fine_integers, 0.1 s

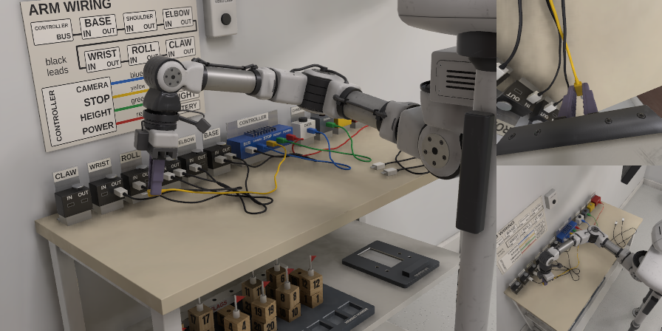R 692 342 70, 6 18 -98, -94 34 0, 13. Base. Camera -255 920 460, 72 -63 -31, -67 -74 -6
69242,34246,7012,-17064,24407,1719,1289,0,0,0

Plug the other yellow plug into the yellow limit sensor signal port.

65519,33313,9312,-16405,24824,1655,3,6,2,-1
